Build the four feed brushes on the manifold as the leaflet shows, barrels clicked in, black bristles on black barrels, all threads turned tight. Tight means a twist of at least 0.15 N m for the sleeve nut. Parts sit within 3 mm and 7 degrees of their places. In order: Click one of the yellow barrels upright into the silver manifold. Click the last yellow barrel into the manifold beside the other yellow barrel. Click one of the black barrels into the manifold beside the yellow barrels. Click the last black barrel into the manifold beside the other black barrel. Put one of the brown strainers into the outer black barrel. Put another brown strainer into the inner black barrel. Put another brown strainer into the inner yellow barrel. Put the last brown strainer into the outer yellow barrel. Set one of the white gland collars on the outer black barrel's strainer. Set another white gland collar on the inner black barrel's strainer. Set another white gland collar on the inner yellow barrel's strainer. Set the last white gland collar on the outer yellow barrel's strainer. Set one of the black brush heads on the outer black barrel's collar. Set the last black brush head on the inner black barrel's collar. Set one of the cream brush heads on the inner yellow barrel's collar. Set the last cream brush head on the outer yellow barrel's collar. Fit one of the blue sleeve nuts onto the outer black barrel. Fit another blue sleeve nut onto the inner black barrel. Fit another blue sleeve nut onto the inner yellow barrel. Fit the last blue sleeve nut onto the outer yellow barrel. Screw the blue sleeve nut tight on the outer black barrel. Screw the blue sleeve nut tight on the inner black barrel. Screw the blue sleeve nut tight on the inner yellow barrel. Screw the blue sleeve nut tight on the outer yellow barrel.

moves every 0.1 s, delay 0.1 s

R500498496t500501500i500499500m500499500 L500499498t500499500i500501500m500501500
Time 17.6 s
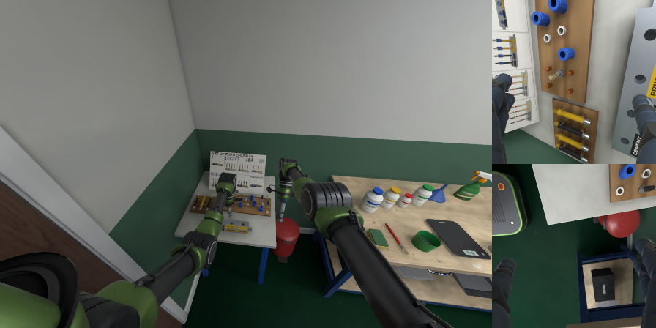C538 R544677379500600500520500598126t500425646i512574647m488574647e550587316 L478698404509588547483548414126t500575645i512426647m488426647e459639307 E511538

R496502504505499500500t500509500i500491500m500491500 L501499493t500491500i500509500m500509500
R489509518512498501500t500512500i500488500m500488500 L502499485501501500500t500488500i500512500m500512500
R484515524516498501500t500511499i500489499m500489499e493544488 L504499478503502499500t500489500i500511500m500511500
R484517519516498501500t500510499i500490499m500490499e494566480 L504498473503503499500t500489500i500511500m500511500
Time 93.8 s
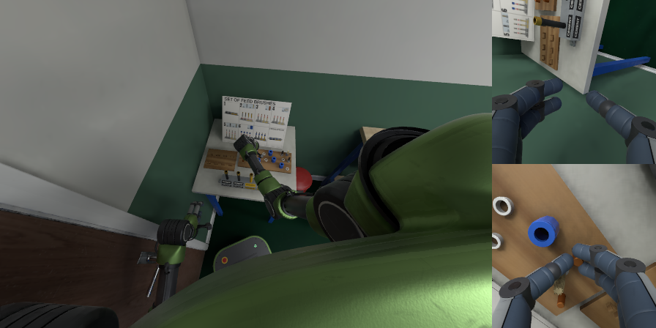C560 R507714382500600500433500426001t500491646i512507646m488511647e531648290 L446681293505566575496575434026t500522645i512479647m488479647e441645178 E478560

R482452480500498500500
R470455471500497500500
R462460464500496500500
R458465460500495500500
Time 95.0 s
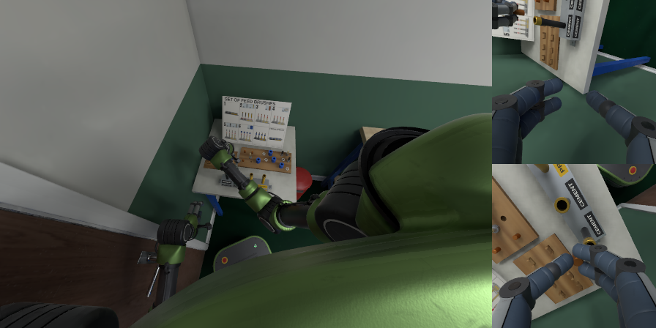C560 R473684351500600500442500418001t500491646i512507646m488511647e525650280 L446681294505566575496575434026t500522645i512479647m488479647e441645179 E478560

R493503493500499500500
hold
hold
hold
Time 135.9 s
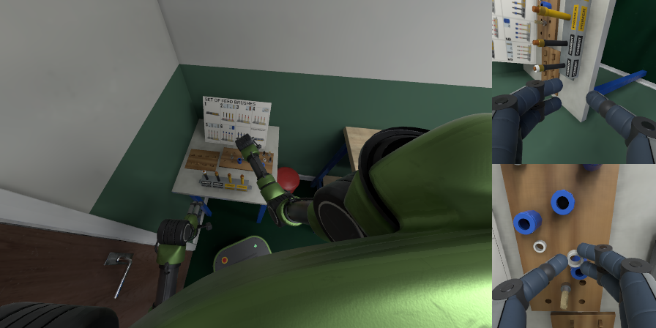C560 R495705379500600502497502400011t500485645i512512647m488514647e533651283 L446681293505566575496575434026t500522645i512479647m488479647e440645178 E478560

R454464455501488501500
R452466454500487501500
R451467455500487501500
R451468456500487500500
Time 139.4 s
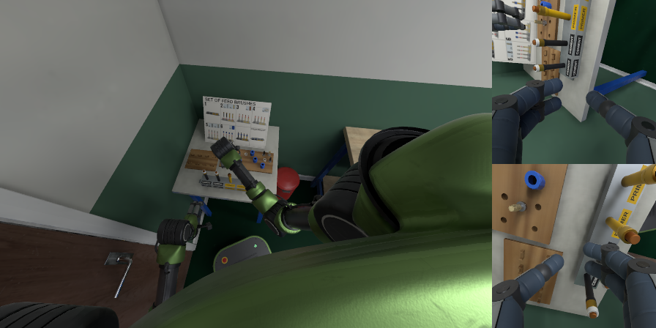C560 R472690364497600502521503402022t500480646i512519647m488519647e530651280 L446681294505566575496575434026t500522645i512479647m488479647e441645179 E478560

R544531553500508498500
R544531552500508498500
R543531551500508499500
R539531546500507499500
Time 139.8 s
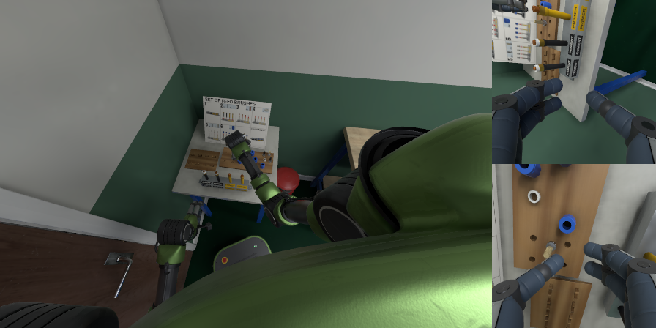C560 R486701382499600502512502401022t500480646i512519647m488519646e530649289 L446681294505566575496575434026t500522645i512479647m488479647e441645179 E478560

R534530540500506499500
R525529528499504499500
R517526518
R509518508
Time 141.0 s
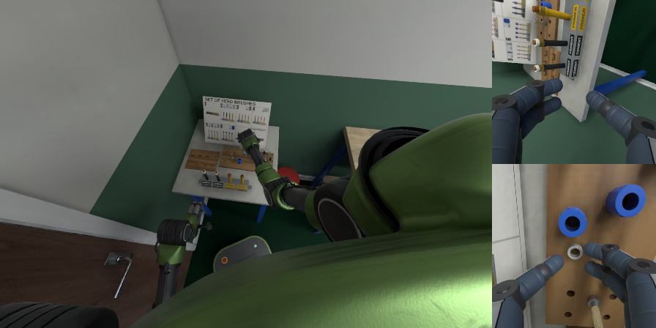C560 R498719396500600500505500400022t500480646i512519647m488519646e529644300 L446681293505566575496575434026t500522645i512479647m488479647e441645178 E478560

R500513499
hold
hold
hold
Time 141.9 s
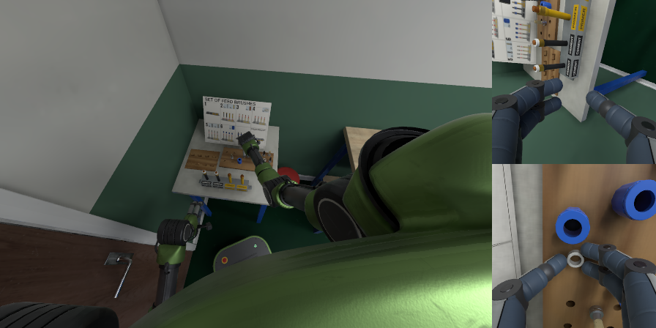C560 R498722396500600500505500400013t500485646i512514647m488515647e529644301 L446681293505566575496575434026t500522645i512479647m488479647e441645178 E478560

Rt500501500i500494500m500499500
Rt500502499i500499499
Rt500504498i500499499m500498499
hold
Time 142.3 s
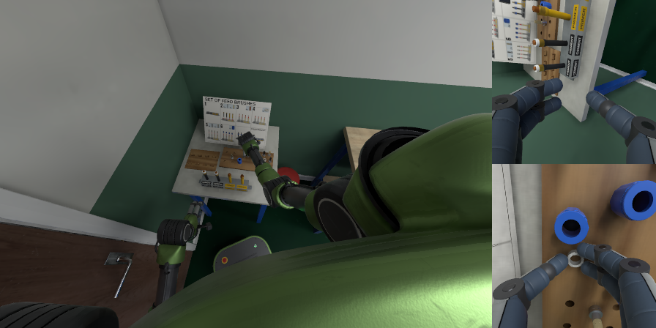C560 R498722396500600500505500400011t500485646i512512647m488514647e529644300 L446681293505566575496575434026t500522645i512479647m488479647e441645178 E478560

R500495499
R500486499t500503499i500498499
R498473496
R495459489501499501500
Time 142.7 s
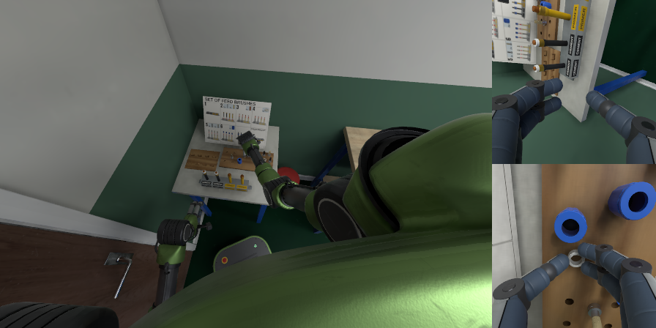C560 R498718396500600500505500400010t500486645i512513647m488514647e530645299 L446681293505566575496575434026t500522645i512479647m488479647e441645178 E478560

R491454476501497500500
R486454460500495500500
R481458448500494500500
R478461442500493500500
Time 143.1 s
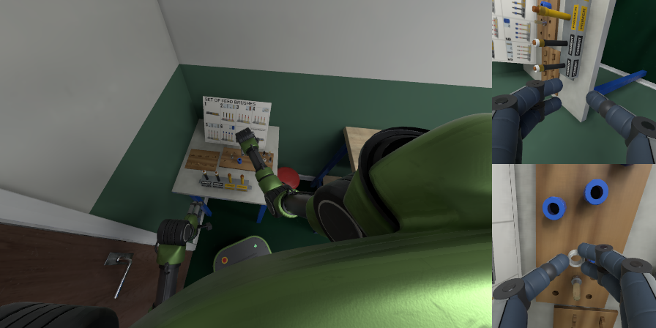C560 R494704385500600501509501400010t500486645i512513647m488514647e532649289 L446681293505566575496575434026t500522645i512479647m488479647e441645178 E478560

R476464439500492500500
R475465438500492500500
R475466439500491500500
R475467440500491501500
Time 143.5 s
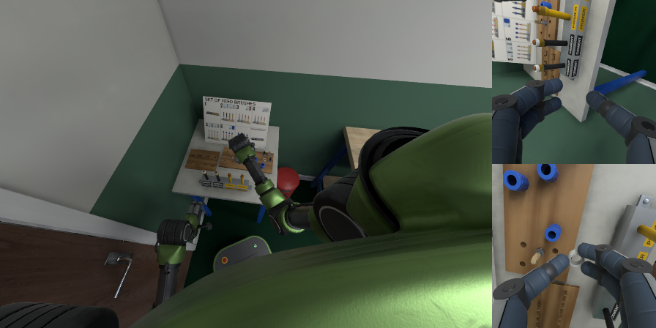C560 R486692366500600502518502402010t500486645i512513647m488514647e535652276 L446681294505566575496575434026t500522645i512479647m488479647e441645179 E478560

R475470443500491501500
R477475448500492501500
R480485457499493500500
R486498469498494499500
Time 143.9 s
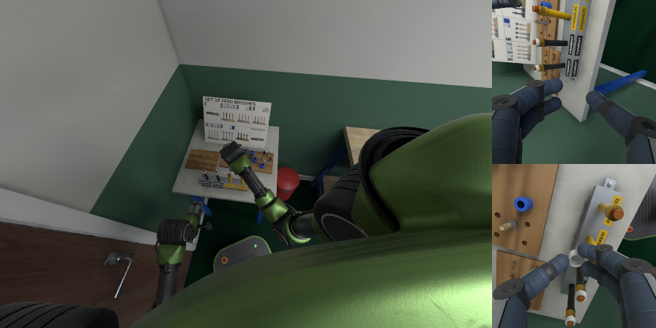C560 R478684349499600503527503404010t500486645i512513647m488514647e538654269 L446681294505566575496575434026t500522645i512479647m488479647e441645179 E478560

R491505481
R496506490498498499500
hold
hold
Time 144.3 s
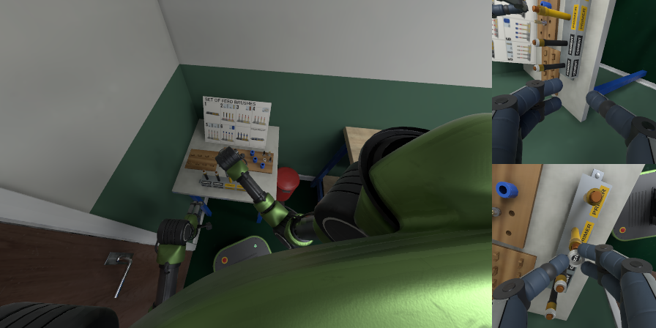C560 R476685344500600501530500405010t500486645i512513647m488514647e539654267 L446681294505566575496575434026t500522645i512479647m488479647e441645179 E478560

hold
hold
R501504500500500502500
R501508500500500503500
R501512500
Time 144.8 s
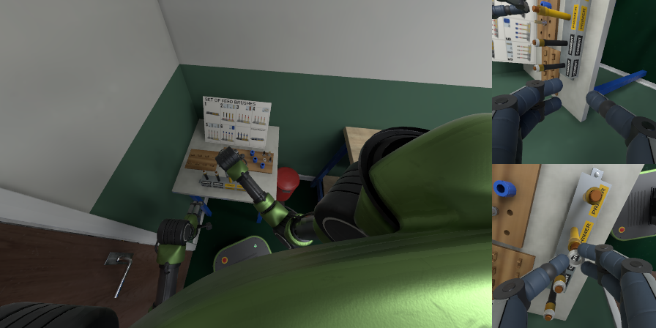C560 R476687344499600500530500405010t500486645i512513647m488514647e539654267 L446681294505566575496575434026t500522645i512479647m488479647e441645179 E478560

R501513500
R501513500
R501512499
R501509499
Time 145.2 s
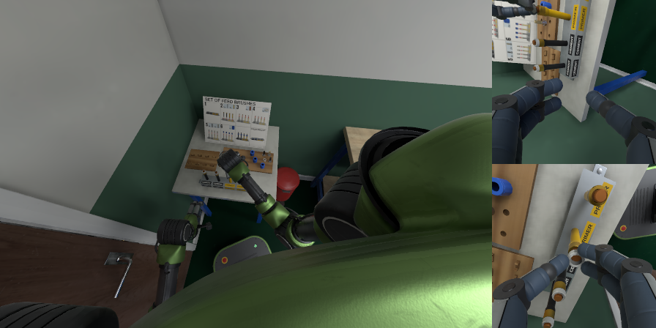C560 R476691345498600500530501405010t500486645i512513647m488514647e540654266 L446681294505566575496575434026t500522645i512479647m488479647e441645179 E478560

hold
hold
hold
R501500499500499500500t500502500i500499500
R500498499t500501500m500499500
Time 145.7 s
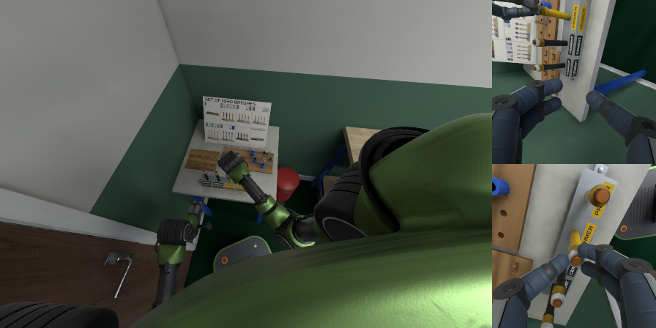C560 R476692345498600500531501405010t500486645i512512647m488514647e540654266 L446681294505566575496575434026t500522645i512479647m488479647e441645179 E478560

R500490499t500499500i500501500m500501500
R502482500500502500500t500498500i500502500m500502500
R510478504499511502500t500497500i500504500m500504500
R522480510498522503500t500496500i500505500m500505500
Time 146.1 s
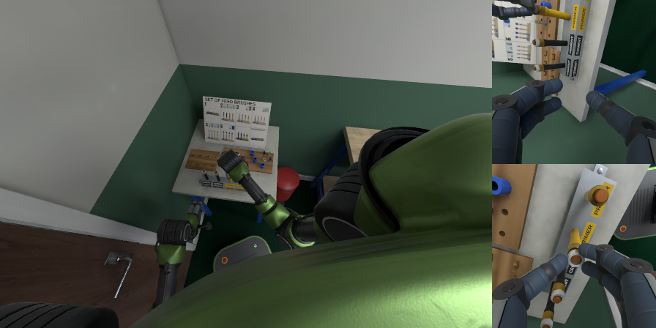C560 R476689345498600500530501405014t500484646i512514647m488516647e540654267 L446681294505566575496575434026t500522645i512479647m488479647e441645179 E478560

R537488519498532504500m500503500
R549497527498539503500m500501500
R556505534498542503500
R558512538498543503500
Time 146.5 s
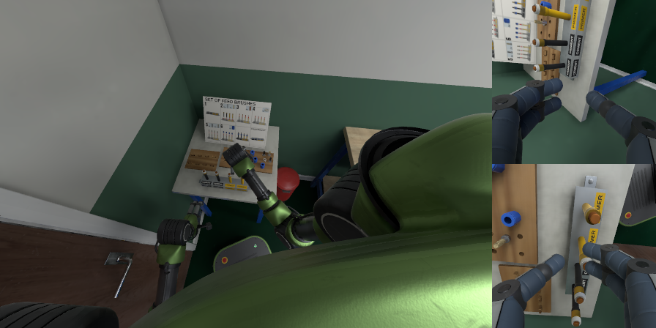C560 R488686351493600499495499400021t500481646i512518647m488519647e540654268 L446681294505566575496575434026t500522645i512479647m488479647e441645179 E478560

R557517541499541502500
R555522542500539501500
R552525542501537500500
R550528543501535499500
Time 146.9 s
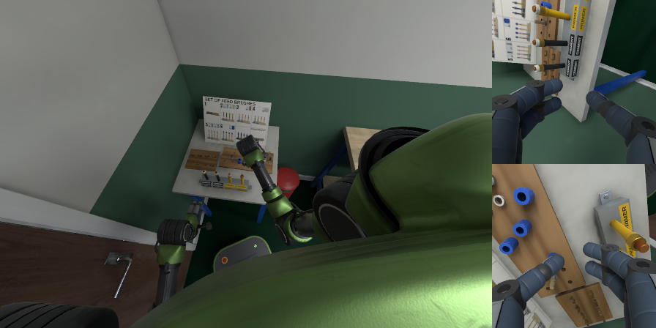C560 R506691365490600501451496413021t500481646i512518647m488519647e539653274 L446681294505566575496575434026t500522645i512479647m488479647e441645179 E478560

R547532542501533498500
R544534541500531496500
R538536535499528495500
R531536528498524494500
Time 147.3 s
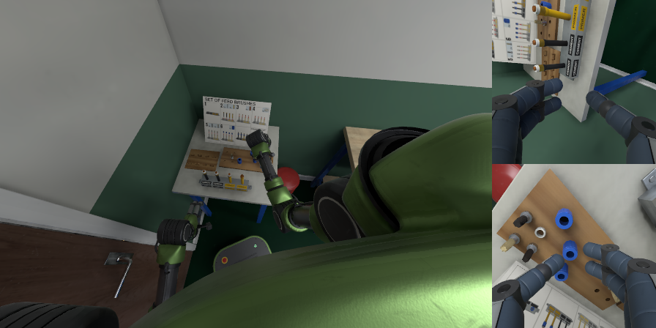C560 R521702379493600504422497437021t500481646i512518647m488519647e537651285 L446681294505566575496575434026t500522645i512479647m488479647e441645179 E478560

R522534518497519495500
R515529509496514496500
R508519503497508497500
R504509500
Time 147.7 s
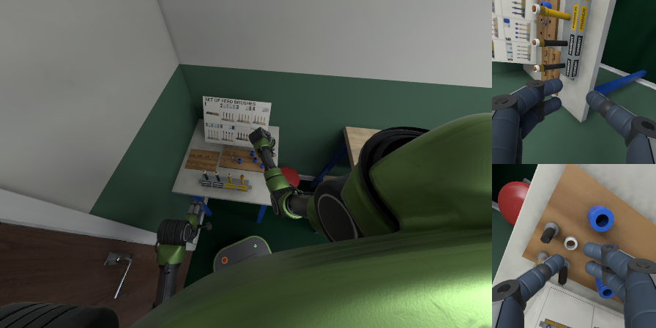C560 R528713385499600501411499455021t500481646i512518647m488519647e536648294 L446681293505566575496575434026t500522645i512479647m488479647e440645178 E478560

hold
hold
R500500499
hold
R500505499
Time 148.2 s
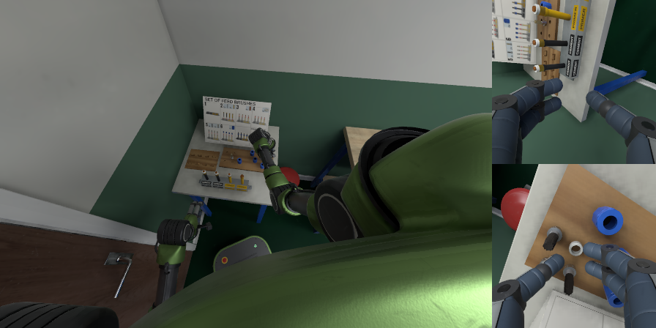C560 R529715385500600500410500457021t500481646i512518647m488519647e535647295 L446681293505566575496575434026t500522645i512479647m488479647e440645178 E478560

R499513499
R499519499
R499520499
R500516499
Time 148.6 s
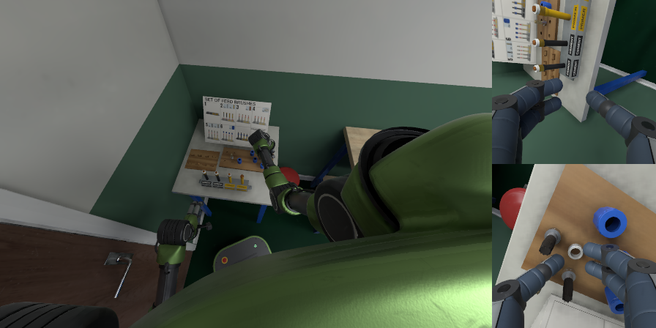C560 R529719385500600500410500457021t500481646i512518647m488519647e535647296 L446681293505566575496575434026t500522645i512479647m488479647e440645178 E478560

hold
hold
hold
Rt500499500
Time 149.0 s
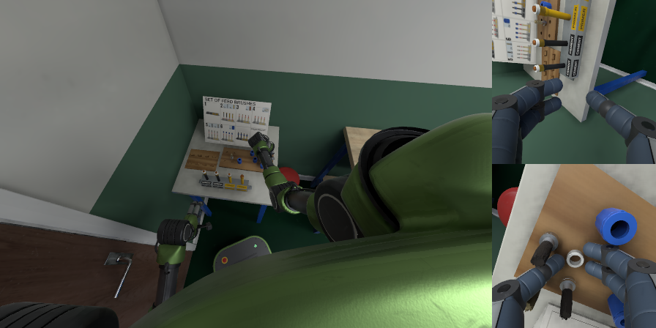C560 R529722385500600500410500457021t500481646i512518647m488519647e535647296 L446681294505566575496575434026t500522645i512479647m488479647e441645179 E478560

hold
Rt500505500i500495500m500495500
Rm500494500
Rt500506500i500494500
Rt500506500i500494500m500494500
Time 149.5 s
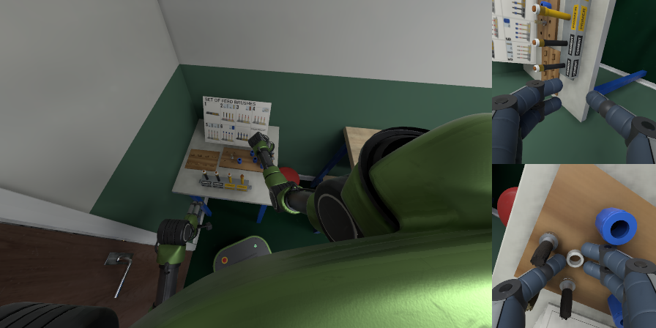C560 R529722385500600500410500457014t500484646i512515647m488515647e535647296 L446681294505566575496575434026t500522645i512479647m488479647e441645179 E478560

Rt500501500i500494500m500499500
R500501498t500503499i500498499m500498499
R500500498m500497498
R500492499
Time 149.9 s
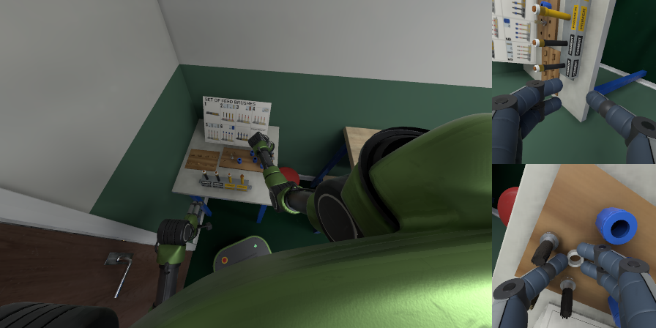C560 R529722385500600500410500457011t500485646i512512647m488514647e535647296 L446681294505566575496575434026t500522645i512479647m488479647e441645179 E478560

R499480499501500501500m500498499
R494464499503497501500
R487452494504494501500
R478448482502491500500
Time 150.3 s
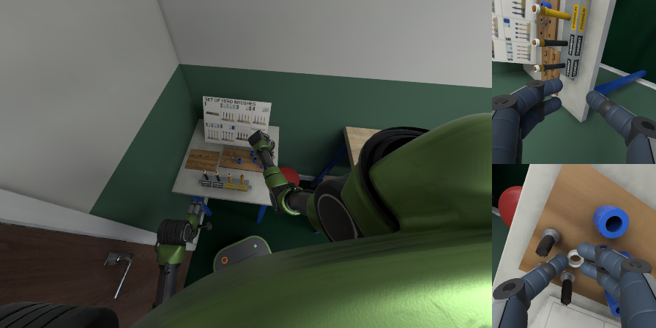C560 R528715385500600502411500455011t500485646i512512647m488514647e535648292 L446681293505566575496575434026t500522645i512479647m488479647e440645178 E478560

R471449469500490500500
R466455457498490500500
R464460450498490499500
R462465446498490499500
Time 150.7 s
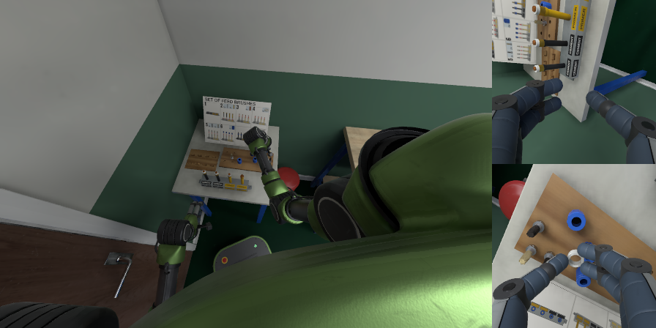C560 R518699376499600503416501446011t500485646i512512647m488514647e535651283 L446681293505566575496575434026t500522645i512479647m488479647e441645178 E478560

R461467444498489500500
R461469444498489500500
R461471445499488501500
R463477449499489501500
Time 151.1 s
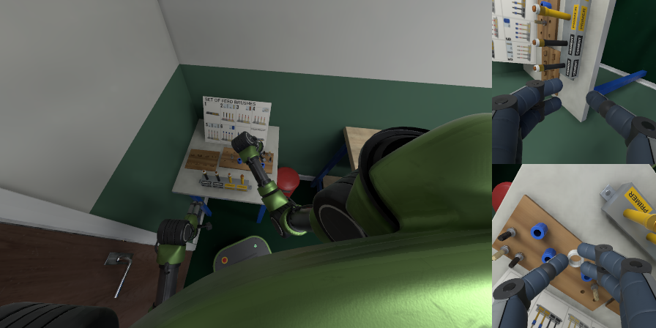C560 R506688358500600501423501436011t500485646i512512647m488514647e536653274 L446681294505566575496575434026t500522645i512479647m488479647e441645179 E478560

R467483455499490501500
R474495466499491500500
R482505477499493499500
R490508487
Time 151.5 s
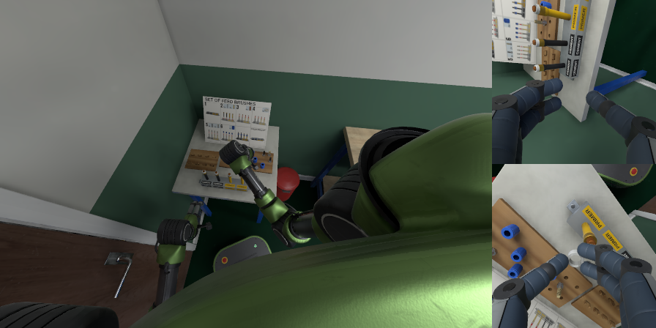C560 R495683344500600501431501428011t500485646i512512647m488514647e538654269 L446681294505566575496575434026t500522645i512479647m488479647e441645179 E478560

hold
hold
hold
hold
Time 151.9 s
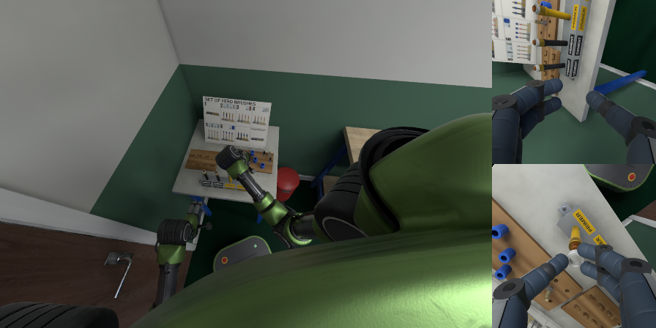C560 R493685342500600501433501426011t500485646i512512647m488514647e538654268 L446681294505566575496575434026t500522645i512479647m488479647e441645179 E478560

R501505498502500500500
R501509498504500500500
R501513498504500499500
R501513499
